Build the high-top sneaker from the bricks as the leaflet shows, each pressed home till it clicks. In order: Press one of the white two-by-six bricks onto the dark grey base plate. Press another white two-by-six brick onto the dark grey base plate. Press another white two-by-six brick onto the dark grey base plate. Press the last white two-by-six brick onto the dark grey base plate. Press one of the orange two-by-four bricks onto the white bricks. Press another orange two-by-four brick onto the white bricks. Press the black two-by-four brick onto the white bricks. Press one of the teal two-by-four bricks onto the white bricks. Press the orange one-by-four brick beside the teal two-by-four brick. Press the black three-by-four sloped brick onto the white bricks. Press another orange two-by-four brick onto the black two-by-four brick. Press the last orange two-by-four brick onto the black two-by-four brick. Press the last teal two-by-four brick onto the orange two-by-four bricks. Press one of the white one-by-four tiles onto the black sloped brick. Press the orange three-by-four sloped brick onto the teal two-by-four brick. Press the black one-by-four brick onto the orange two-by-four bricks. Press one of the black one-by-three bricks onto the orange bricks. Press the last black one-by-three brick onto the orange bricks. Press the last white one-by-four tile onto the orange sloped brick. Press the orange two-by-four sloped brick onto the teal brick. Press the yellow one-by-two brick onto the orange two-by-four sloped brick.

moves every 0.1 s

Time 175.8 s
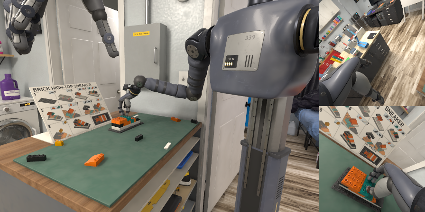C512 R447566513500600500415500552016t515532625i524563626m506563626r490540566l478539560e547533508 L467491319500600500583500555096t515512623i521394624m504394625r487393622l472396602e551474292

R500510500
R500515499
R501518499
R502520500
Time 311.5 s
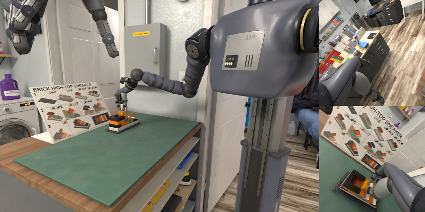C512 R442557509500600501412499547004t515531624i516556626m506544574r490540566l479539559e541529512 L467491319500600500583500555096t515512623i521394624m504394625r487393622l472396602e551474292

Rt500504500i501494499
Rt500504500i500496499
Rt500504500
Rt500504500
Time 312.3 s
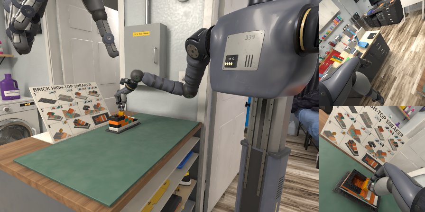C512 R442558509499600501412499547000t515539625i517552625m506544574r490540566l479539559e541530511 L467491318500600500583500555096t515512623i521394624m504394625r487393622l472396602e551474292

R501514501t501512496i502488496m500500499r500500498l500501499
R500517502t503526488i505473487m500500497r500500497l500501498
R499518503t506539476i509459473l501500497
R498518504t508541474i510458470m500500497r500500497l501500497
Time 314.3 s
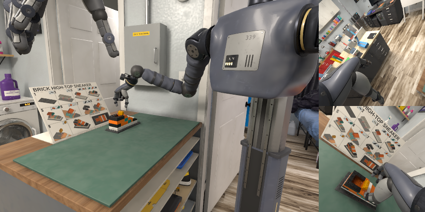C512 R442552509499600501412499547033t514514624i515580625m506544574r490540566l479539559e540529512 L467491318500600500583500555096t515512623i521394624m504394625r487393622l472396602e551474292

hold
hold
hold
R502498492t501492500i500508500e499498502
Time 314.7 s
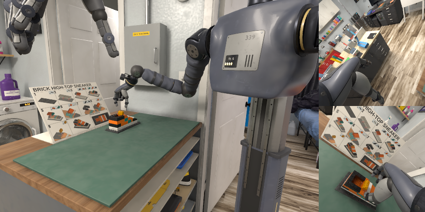C512 R442552509499600501412499547033t514514624i515580625m506544574r490540566l479539559e540529512 L467491319500600500583500555096t515512623i521394624m504394625r487393622l472396602e551474292

R503495482t501485500i500515500
R506492469
R508489457
R510490447t500497500
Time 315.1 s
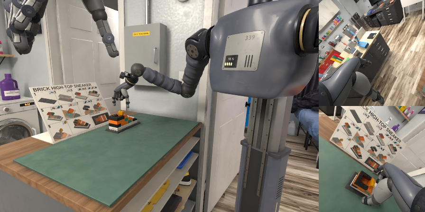C512 R445549496499600501412499547055t515499624i515595625m506544574r490540566l479539559e538529512 L467491319500600500583500555096t515512623i521394624m504394625r487393622l472396602e551474292

R511492443e479503494
R511495443e475503493
R510499447e473504490
R509501455e476505488
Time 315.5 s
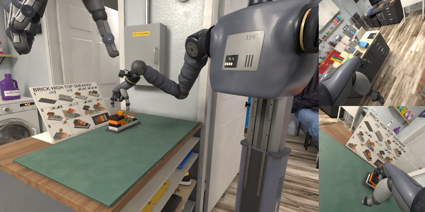C512 R449547472499600501412499547056t515498624i515595625m506544574r490540566l479539559e527531508 L467491319500600500583500555096t515512623i521394624m504394625r487393622l472396602e551474292

R507502464e480505488
R505502474e486505490
R504501484e491503493
R502501493
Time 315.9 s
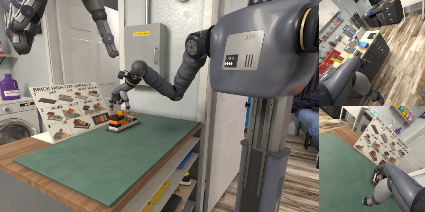C512 R451548460499600501412499547056t515498624i515595625m506544574r490540566l479539559e521533504 L467491318500600500583500555096t515512623i521394624m504394625r487393622l472396602e551474292

hold
R500500500
hold
hold
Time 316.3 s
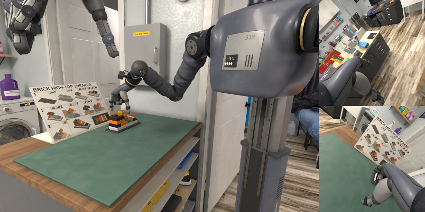C512 R451548459499600501412499547056t515498624i515595625m506544574r490540566l479539559e520533504 L467491319500600500583500555096t515512623i521394624m504394625r487393622l472396602e551474292

hold
hold
hold
hold
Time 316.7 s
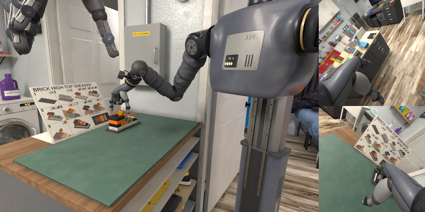C512 R451548459499600501412499547056t515498624i515595625m506544574r490540566l479539559e520533504 L467491319500600500583500555096t515512623i521394624m504394625r487393622l472396602e551474292

done
